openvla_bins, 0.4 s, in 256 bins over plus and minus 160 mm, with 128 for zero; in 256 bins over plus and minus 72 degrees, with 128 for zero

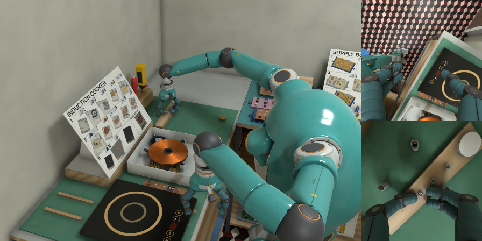R -61 -39 1790, 3 82 57, 89 -28 35, 14, tips 0 -16 130, 12 15 131, -12 14 130. L 70 258 1020, 1 83 55, -99 7 -9, 78, tips 0 48 146, 12 -47 147, -12 -47 147. Base. Camera 976, 1 -83 -55

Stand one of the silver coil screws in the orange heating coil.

128 128 128 128 128 128 10 128 133 127 128 124 128 128 124 128 128 128 128 128 128 128 158 128 128 128 128 128 128 128 128 128 128 128 128
